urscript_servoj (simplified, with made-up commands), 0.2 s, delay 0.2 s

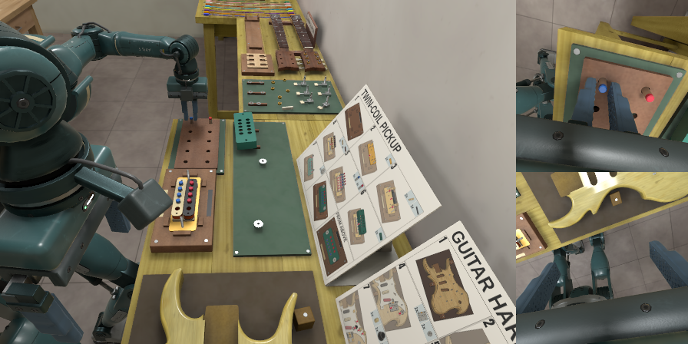R joints 146 48 -112 105 -50 102 -126, 364 -220 1163, 0 0 -100, 0 -100 0, 110. L joints 123 107 -120 122 -97 97 -66, 283 463 893, 0 0 -100, 99 13 0, 17. Torso joints 344. Base. Camera 525 -386 1471, -2 73 -68, 100 7 5
right: servoj([2.5397, 0.8375, -1.9494, 1.8339, -0.8763, 1.7762, -2.1962])
right: rq_move(0)
left: servoj([2.1484, 1.8724, -2.0934, 2.1241, -1.6874, 1.6867, -1.1546])
left: rq_move(216)
set_torso([0.344])
set_base([0.000, 0.000, 0.0000])

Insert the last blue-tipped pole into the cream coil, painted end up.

left: rq_move(254)
